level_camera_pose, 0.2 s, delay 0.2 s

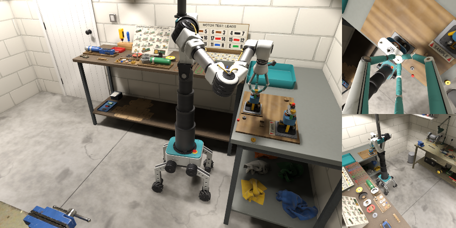R 509 644 1239, 10 97 23, -21 25 -95, 20, tips 0 -18 199, 14 7 198, -13 8 197. Base. Camera 1658, -1 54 84, 100 2 0
R627661560510597523479525405020t500500500i500500500m500500500 B500500500

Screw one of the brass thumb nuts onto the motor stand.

R628661560510597524508523403005t500505499i494496498m504494499
